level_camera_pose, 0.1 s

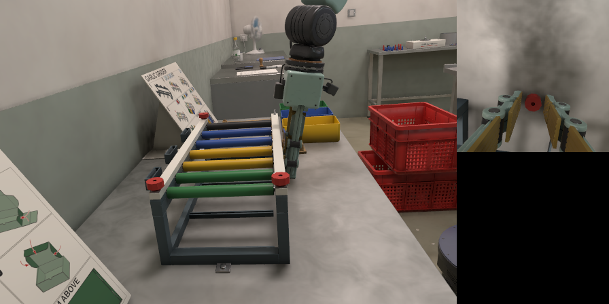R 125 341 852, -17 99 2, -9 0 -100, 39. Base. Camera 372, -3 32 95, 100 9 0
R531585463483599502491500400039 B500500500

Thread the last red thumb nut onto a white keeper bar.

R531585463483599502491500400000
